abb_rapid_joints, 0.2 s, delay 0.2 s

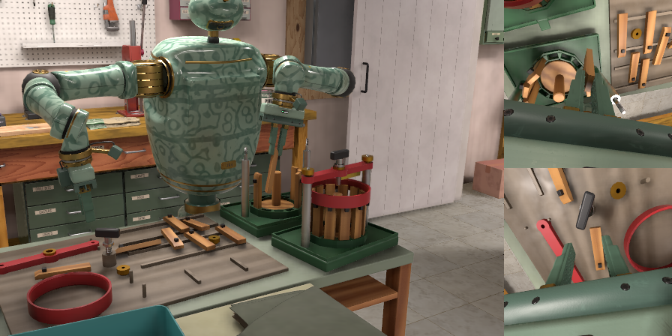R joints 100 90 -100 87 -113 100 -111, 377 -570 144, -2 13 -99, 97 -22 -5, 39. L joints 94 8 -80 91 121 -106 -90, 448 -66 229, 1 -21 -98, -46 -87 18, 11. Torso joints 319. Base. Camera 1511 -1031 570, -74 62 -26, 64 77 1
T_ROB_R: MoveAbsJ [99.6,90.0,-100.5,87.4,-112.9,99.6,-111.3], vmax, fine, tool0;
T_ROB_R: g_MoveTo 38.9;
T_ROB_L: MoveAbsJ [94.3,7.8,-79.7,91.3,121.4,-106.4,-90.3], vmax, fine, tool0;
T_ROB_L: g_MoveTo 10.9;
Set_torso [319.3];
Set_base [0.0,0.0,0.0];

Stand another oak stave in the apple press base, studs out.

T_ROB_R: MoveAbsJ [94.8,89.8,-102.8,81.9,-113.5,89.0,-108.0], vmax, fine, tool0;
T_ROB_L: MoveAbsJ [90.9,8.9,-76.9,91.3,125.6,-121.3,-129.8], vmax, fine, tool0;
T_ROB_L: g_MoveTo 0.0;
Set_base [0.0,-0.1,0.0];
